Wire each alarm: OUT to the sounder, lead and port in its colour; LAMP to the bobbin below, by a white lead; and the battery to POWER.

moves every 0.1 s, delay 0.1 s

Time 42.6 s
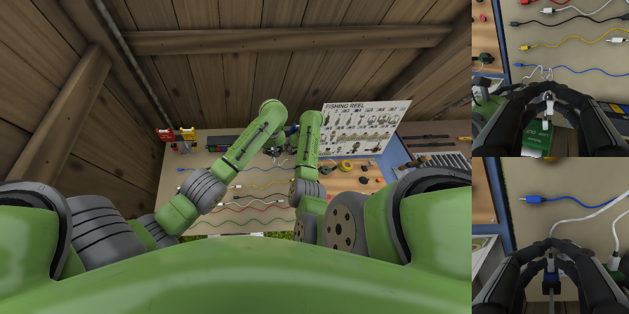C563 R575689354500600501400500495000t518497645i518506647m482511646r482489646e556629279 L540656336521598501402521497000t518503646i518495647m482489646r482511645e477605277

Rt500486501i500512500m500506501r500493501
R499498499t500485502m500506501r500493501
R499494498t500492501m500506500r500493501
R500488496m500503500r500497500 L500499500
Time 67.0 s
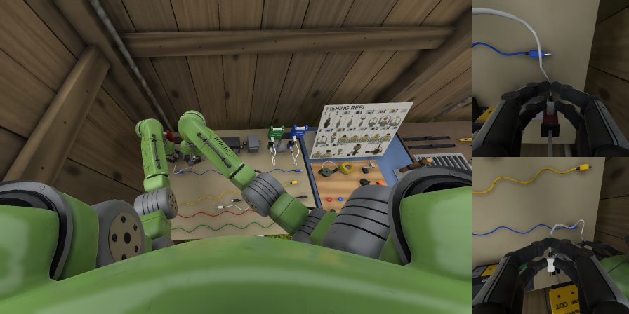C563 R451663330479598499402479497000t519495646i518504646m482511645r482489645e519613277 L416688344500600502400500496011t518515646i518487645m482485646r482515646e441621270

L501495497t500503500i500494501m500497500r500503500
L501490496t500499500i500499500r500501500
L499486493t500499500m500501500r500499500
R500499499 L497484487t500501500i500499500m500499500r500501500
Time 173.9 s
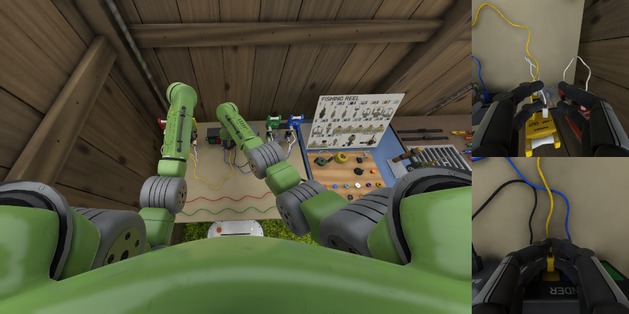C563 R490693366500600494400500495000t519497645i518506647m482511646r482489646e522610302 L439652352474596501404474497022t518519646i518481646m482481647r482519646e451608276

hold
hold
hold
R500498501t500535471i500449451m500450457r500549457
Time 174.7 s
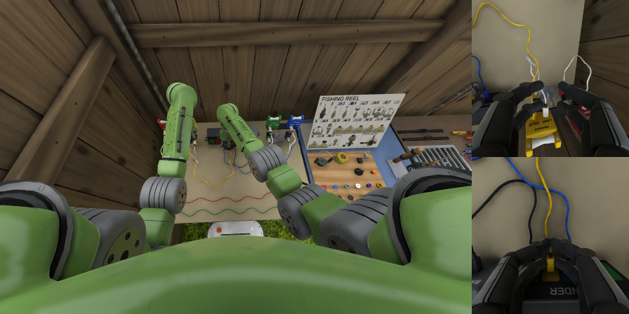C563 R490693364499600495400499495000t519492644i518506645m482512646r482488646e523611300 L439653351473596501404474497022t518519646i518481646m482481647r482519646e451607275

R500498499m500507501r500493501
R501494498i500506501m500507501r500493501
R502489496m500507501
R505482493m500503500r500498500
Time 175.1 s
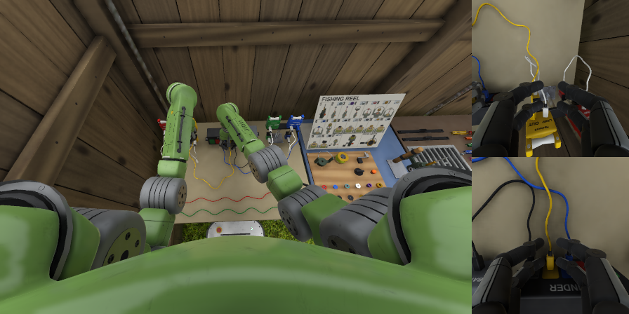C563 R490691364499600496400499495018t519483646i518517646m482519646r482481647e523610298 L439653351474596501404474497022t518519646i518481646m482481647r482519646e451607275

R510478488501501500500t500498500i500502500m500501500
R518477483502501500500m500499500
R524479478502501500500
R524482479502501500500
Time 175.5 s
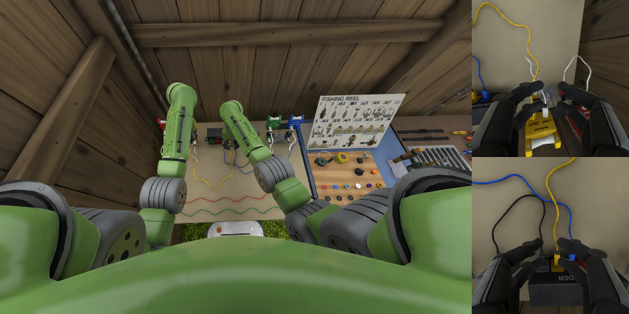C563 R497681358499600499400499496022t519481646i518519646m482519647r482480647e529612288 L439653351474596501404474497022t518519646i518481646m482481647r482519646e451607275

R520487484502500500500
R512494491
hold
hold
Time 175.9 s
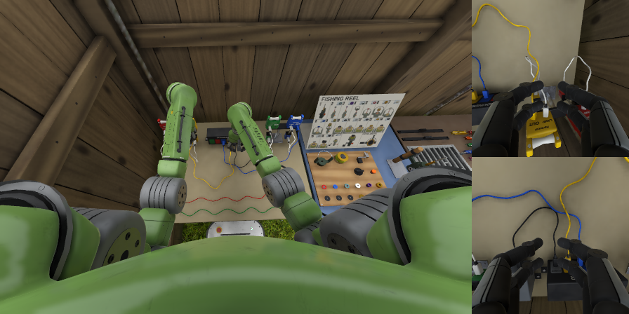C563 R502678354499600501400499496022t519481646i518519646m482519647r482480647e533614282 L439652351473596501404473497022t518519646i518481646m482481647r482519646e451607275

hold
hold
hold
R501499498
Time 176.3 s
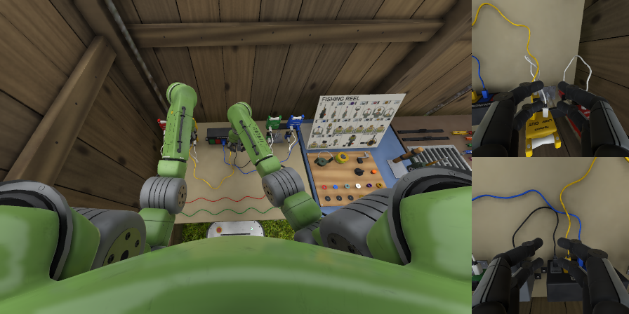C563 R502678353499600500400499496022t519481646i518519646m482519647r482480647e533614282 L439653351474596501404474497022t518519646i518481646m482481647r482519646e451607275

hold
hold
hold
B497500500
B486500500
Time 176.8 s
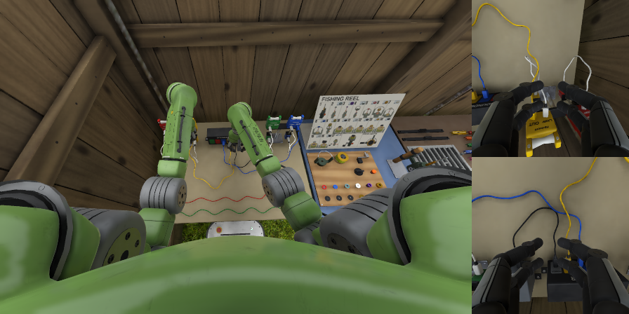C563 R502678353499600500400499496022t519481646i518519646m482519647r482480647e533614282 L439653351473596501404474497022t518519646i518481646m482481647r482519646e451607274

B472500500
B458500500
B448499500
B441499500
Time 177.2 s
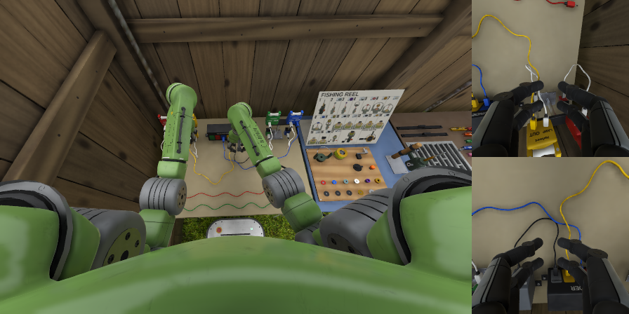C563 R502678351499600500400499496022t519481646i518519646m482519647r482480647e534614275 L439653349474596501404474497022t518519646i518481646m482481647r482519646e451607268

B439500500
B442500499
B449499499
B458499500
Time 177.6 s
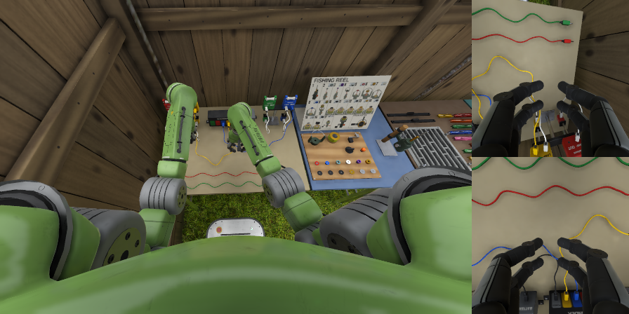C563 R502678354499600501400499496022t519481646i518519646m482519647r482480647e533614282 L439652352473596502404474497022t518519646i518481646m482481647r482519646e451608275

R501501503 B471500500
B486500500
hold
hold
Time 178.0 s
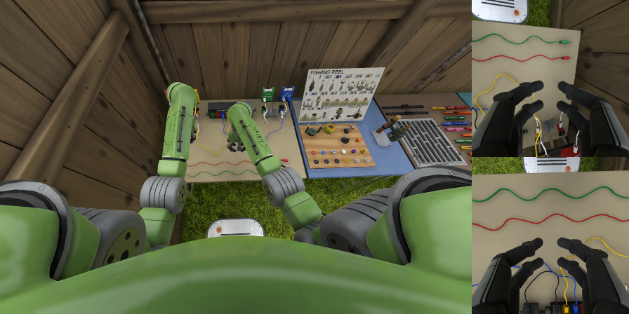C563 R502678355499600501400499496022t519481646i518519646m482519647r482480647e533614285 L439652353473596502404474497022t518519646i518481646m482481647r482519646e451608278

hold
hold
hold
hold
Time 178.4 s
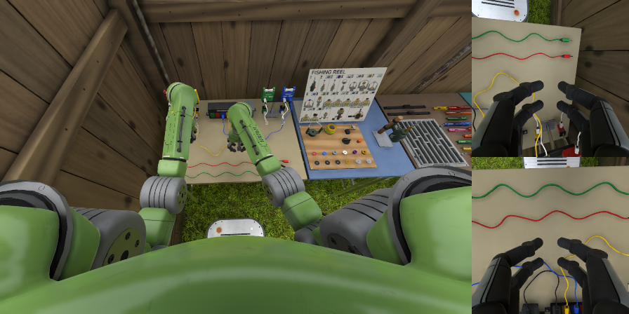C563 R502678353499600500400499496022t519481646i518519646m482519647r482480647e533614280 L439653351473596501404474497022t518519646i518481646m482481647r482519646e451607273

hold
hold
hold
R507501499500505500500 L498504499500495499500
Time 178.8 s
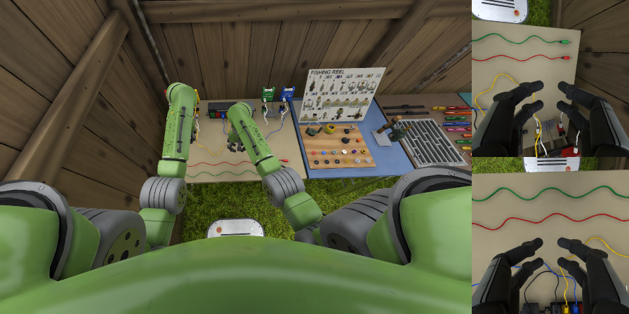C563 R502678354499600500400499496022t519481646i518519646m482519647r482480647e533614283 L439652352473596501404474497022t518519646i518481646m482481647r482519646e451608276

R514501496500510500500 L495508496500490498500
R522500493500516500500 L493511493501484497500
R528500492500521500500 L491513491501479497500
R531500493500525500500 L489515491501476496500
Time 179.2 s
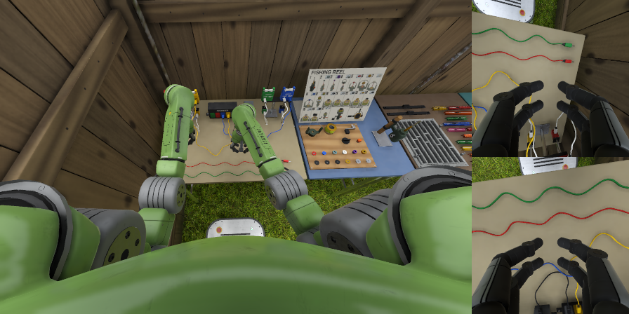C563 R509679352499600500401499514022t519481646i518519646m482519647r482480647e537614278 L437657349477597497405477479022t518519646i518481646m482481647r482519646e449607275

R532501494500526500500 L489515492502475495500
R532501494500526500500 L489515493503474496500
R533500494499526500500 L488515493503474496500
R533500494499526500500 L488515493503475496500
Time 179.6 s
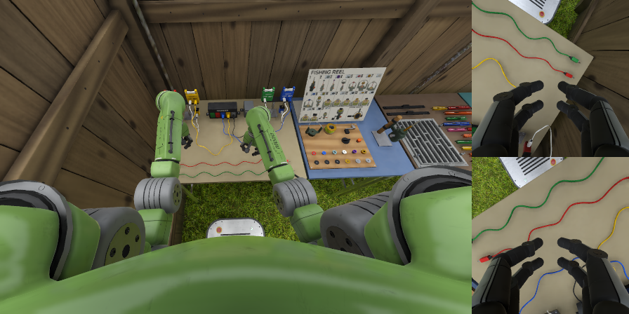C563 R523679349498600501414498551022t519481646i518519646m482519647r482480647e542614273 L432664347485599493418484445022t518519646i518481646m482481647r482519646e446608274

R533500495500526499500 L488515493503475496500
R533500495500526499500 L488515493503475497500
R533500495499526500500 L487515493504475498500
R534500495499525500500 L487515493504475498500
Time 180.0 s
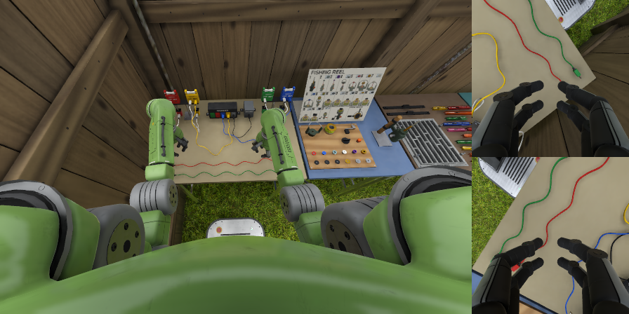C563 R537679348499600501440499580022t519481646i518519646m482519647r482480647e546614270 L427670344494600493444490418022t518519646i518481646m482481647r482519646e444609272

R535501496500525499500 L487516494504474498500
R536504496500526499500 L486518493504474498500
R536508495500525500500 L486520493505476499500
R533514495500521500500 L486521494504479499500
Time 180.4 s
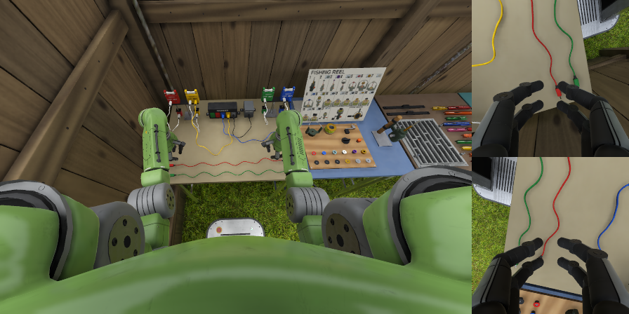C563 R552681346499600500474499597022t519481646i518519646m482519647r482480647e549613269 L421678342499600497479497402022t518519646i518481646m482481647r482519646e442612269

R528519496500516499500 L488522494503483500500
R521518497500510499500 L491521495503488500500
R514514498500506499500 L493517496502492500500
R506508498 L496509498
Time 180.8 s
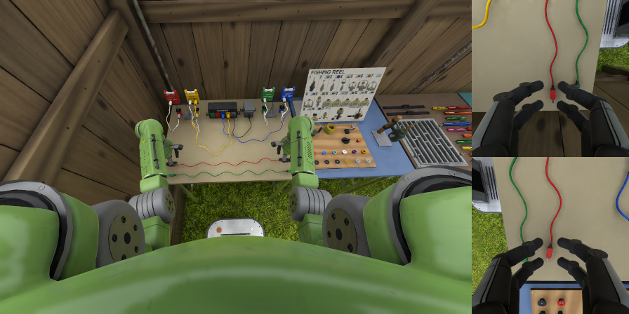C563 R563688345499600500495500600022t519481646i518519646m482519647r482480647e551616269 L416687340500600501502501400022t518519646i518481646m482481647r482519646e441615267

R502502499
hold
R500499499
L500500499
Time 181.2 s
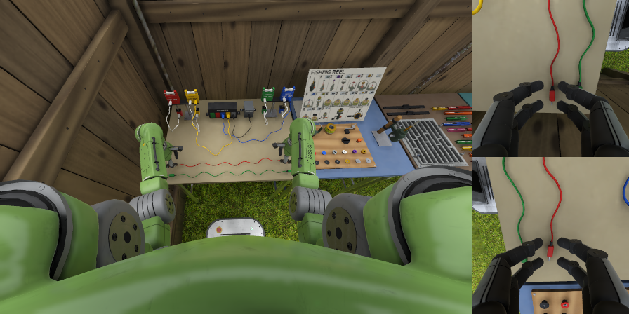C563 R564689345499600500496500600022t519481646i518519646m482519647r482480647e551616269 L416689340500600502504502400022t518519646i518481646m482481647r482519646e441615267

R499503500500504500500 L500505498
R499507501500507500500 L499510498
R499512501500509500500 L499514497
R499516500500509501500 L499516497
